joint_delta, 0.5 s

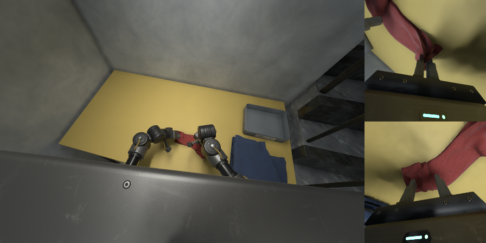R joints 5 -1 -36 91 21 -95 62, 389 -79 844, 0 0 -100, 73 69 0, 48. L joints -1 0 -6 86 -43 -50 51, 449 74 829, 36 -48 -80, 3 86 -50, 7. Torso joints 944. Base. Camera 116 7 1623, 49 5 -87, 11 -99 0

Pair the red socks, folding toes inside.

R457534507562503488491490 L500500500500499500500499 B500500500
